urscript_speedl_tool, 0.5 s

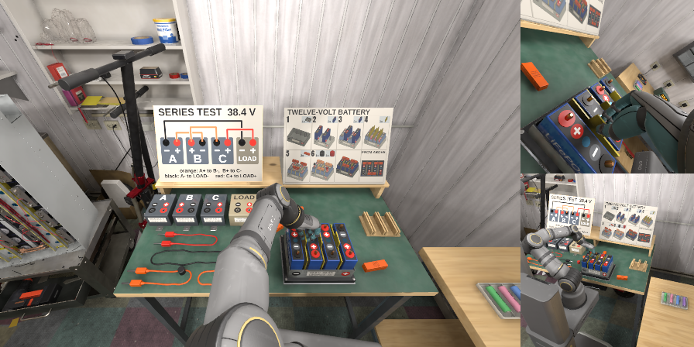R 136 555 358, 1 100 -1, 100 -1 10, 0, tips 13 33 105, 18 45 105, 4 44 106. Base. Camera 689, 0 65 76, 100 0 0

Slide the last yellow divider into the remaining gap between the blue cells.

speedl(in_tool([0.000, 0.000, 0.002, 0.00, 0.00, 0.00]), a=5)
rq_move(249)
set_thumb([0.002, -0.019, 0.005])
set_index([0.001, 0.010, 0.003])
set_middle([-0.001, 0.011, 0.004])
set_base([0.000, 0.000, 0.000])
